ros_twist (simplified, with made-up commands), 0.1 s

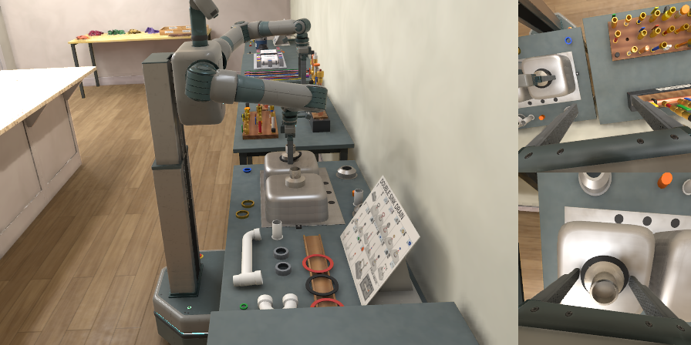R 415 166 135, 0 0 -100, -8 -100 0, 118. L 504 502 428, 0 0 -100, 0 100 0, 128. Base. Camera 275 -1852 984, -1 91 -42, 100 -1 -4

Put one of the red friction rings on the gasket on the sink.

right_twist: {linear: {x: 0.001, y: 0.001, z: 0.096}, angular: {x: 0.00, y: 0.00, z: 0.00}}
right_gripper: {position: 0.118}
left_twist: {linear: {x: 0.000, y: 0.000, z: 0.000}, angular: {x: 0.00, y: 0.00, z: 0.00}}
left_gripper: {position: 0.128}
cmd_vel: {linear: {x: 0.000, y: 0.000}, angular: {z: 0.00}}
